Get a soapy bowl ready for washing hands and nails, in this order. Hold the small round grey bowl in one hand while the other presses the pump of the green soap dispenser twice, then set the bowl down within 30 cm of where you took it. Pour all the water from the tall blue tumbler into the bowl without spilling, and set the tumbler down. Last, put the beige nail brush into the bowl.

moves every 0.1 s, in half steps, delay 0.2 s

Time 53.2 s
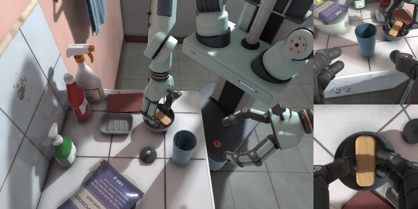C552 R507665361502599483430489429036t500470677i515527678m485528678e515545445 L558635322420559506509502600092t500558677i515444678m485444678e671539358

R500488500t500496500
R499484502
R501464503
R502442507i500501500
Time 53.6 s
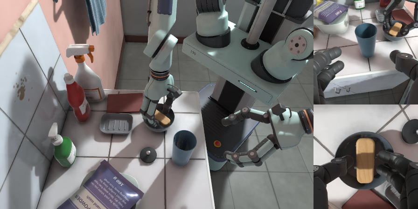C552 R507663361502599483430489429047t500465677i515533678m485534678e515544446 L558635322420559506509502600092t500558677i515444678m485444678e671539358

R509428518
R516426530e513466552
R521428542
R519436546
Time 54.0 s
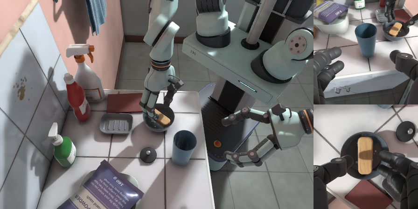C552 R508651364502598483430489429047t500465677i515534678m485535678e518538454 L558635322420559506509502600092t500558677i515444678m485444678e671539358

R517452534
R512470523
R505488510
hold
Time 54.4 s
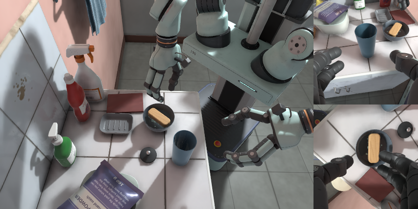C552 R512639372502598482430489429048t500465677i515534678m485535678e521533464 L558635322420559506509502600092t500558677i515444678m485444678e671539358

R500500500
hold
hold
hold
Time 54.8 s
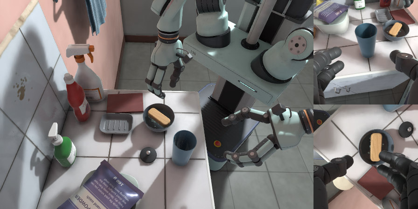C552 R512638372502599483430489429048t500465677i515534678m485535678e521532464 L558635322420559506509502600092t500558677i515444678m485444678e671539358

hold
hold
hold
hold
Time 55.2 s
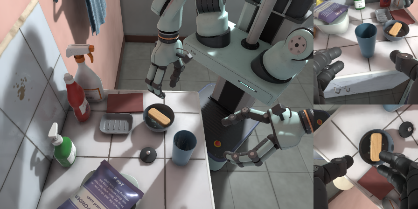C552 R512638372502599483430489429048t500465677i515534678m485535678e521532464 L558635322420559506509502600092t500558677i515444678m485444678e671539358

hold
hold
hold
hold
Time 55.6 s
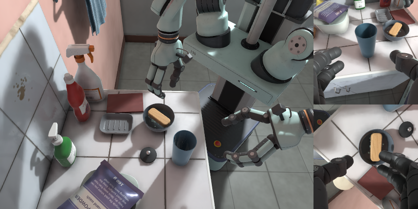C552 R512638372502599483430489429048t500465677i515534678m485535678e521532464 L558635322420559506509502600092t500558677i515444678m485444678e671539358

hold
hold
hold
hold
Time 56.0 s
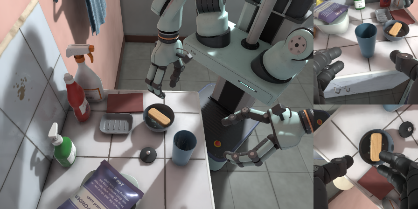C552 R512638372502599483430489429048t500465677i515534678m485535678e521532464 L558635322420559506509502600092t500558677i515444678m485444678e671539358

done
